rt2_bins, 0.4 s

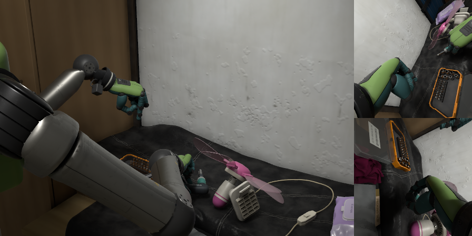R 619 -3 778, 49 -13 -86, 54 82 18, 19, tips 17 29 124, 24 63 126, 6 62 125, -10 41 57, -20 38 53. L 620 217 923, 24 0 -97, -83 51 -21, 0, tips 21 -44 80, 18 -47 124, 6 -44 74, -10 -40 66, -22 -39 60. Camera -257 -984 1590, 59 69 -41, 75 -66 -1

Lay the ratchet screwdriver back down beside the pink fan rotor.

0 139 124 115 128 128 128 246 128 128 128 128 128 128 128 128 128 128 128 128 128 128 128 128 128 128 128 128 128 255 128 128 128 128 128 128 128 128 128 128 128 128 128 128 128
